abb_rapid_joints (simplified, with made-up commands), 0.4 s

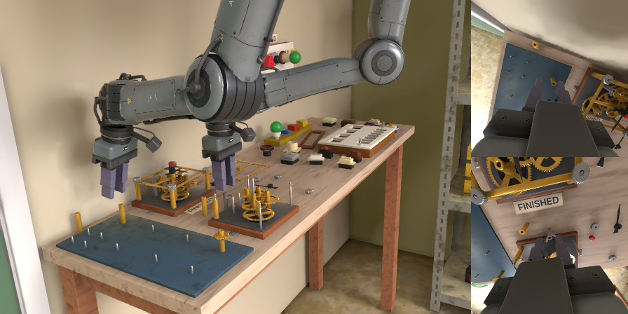R joints 3 -4 -37 81 15 -86 21, 379 -11 63, 0 0 -100, 1 -100 0, 26. L joints 14 6 -15 74 -17 -74 40, 542 188 88, 22 4 -97, 16 -99 0, 29. Torso joints 651. Base. Camera -260 836 455, 55 -78 -30, -82 -56 -6
T_ROB_R: MoveAbsJ [3.0,-3.5,-36.5,81.0,14.8,-85.6,21.5], v10, fine, tool0;
T_ROB_R: g_MoveTo 25.7;
T_ROB_L: MoveAbsJ [14.3,6.5,-15.2,74.4,-16.8,-73.9,40.4], v10, fine, tool0;
T_ROB_L: g_MoveTo 29.2;
Set_torso [651.5];
Set_base [0.0,0.0,0.0];

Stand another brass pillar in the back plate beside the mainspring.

T_ROB_R: MoveAbsJ [2.9,-3.6,-36.3,80.9,14.7,-85.3,21.3], v10, fine, tool0;
T_ROB_L: MoveAbsJ [22.0,9.1,-11.9,60.8,-21.8,-62.8,31.6], v200, fine, tool0;
